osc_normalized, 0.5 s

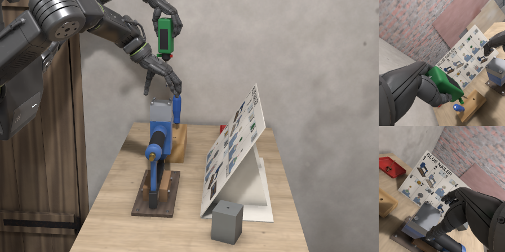R 497 71 1082, 1 8 -100, 100 2 1, 77, tips 13 -6 105, 17 83 106, 4 84 106, -10 84 102, -23 81 89. L 485 268 1216, 0 -5 -100, -99 17 0, 36, tips 13 -17 104, 17 -65 106, 3 -66 105, -10 -58 102, -23 -61 92. Base. Camera 661 -1251 1463, -6 94 -34, 100 7 2

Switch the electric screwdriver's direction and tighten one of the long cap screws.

[0.087, -0.304, 0.204, 0.548, -0.063, 0.000, -0.90, 0.000, 0.000, 0.000, 0.000, 0.000, 0.000, 0.000, 0.000, 0.000, 0.000, 0.000, 0.000, 0.000, 0.000, 0.000, 0.000, -0.002, 0.000, 0.000, 0.000, 0.000, 0.48, 0.000, 0.000, 0.000, 0.000, 0.000, 0.000, 0.000, 0.000, 0.000, 0.000, 0.000, 0.000, 0.000, 0.000, 0.000, 0.000, 0.000, 0.000]
